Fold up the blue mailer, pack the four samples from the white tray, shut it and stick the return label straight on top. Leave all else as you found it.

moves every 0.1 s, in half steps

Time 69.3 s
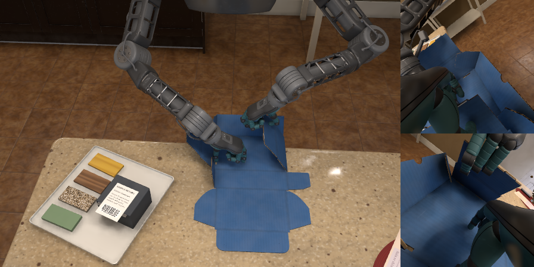C548 R522780481500600500600500495051t516501624i515592626m506544574r490540566e442725548 L548762499518598499598482495032t516486607i516422607m506456575r490459567e636715546

Rt494510500 L510506481500500504500
Ri500497500 L553470459501500516500t498497499r500501500
L582452432502498522500t497497499m500502499
Ri500496500 L588460424502496524500
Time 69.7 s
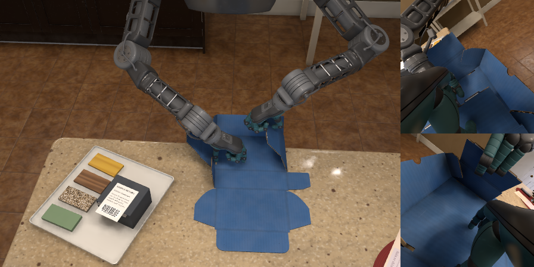C548 R522780481500600500600500495051t516502624i515592625m506544574r490540566e442725548 L554758492512599499599488495030t516484607i516422607m506456575r490460565e638713547

R496528504502500500500t494510500i500496500 L585472418502494526500
Rt494511500 L581480416501494528500
L576492409500492526500
Ri500495500 L568506408500490524500t501501500m500499500
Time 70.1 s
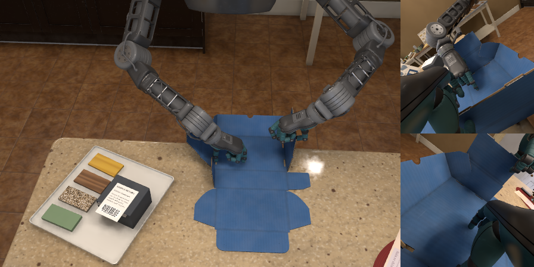C548 R522780481500600500600500495052t515501624i515592625m506544574r490540566e442725548 L569754475494600500600506499028t515483607i516422607m506457574r490460566e641711548

R496526504t494512501i500495501 L562520410500486524500
Rt494512500 L559536422498484524500
Ri500494501 L550560451496478524500e489522507
Rt494513500 L538578478496472524500e503532528
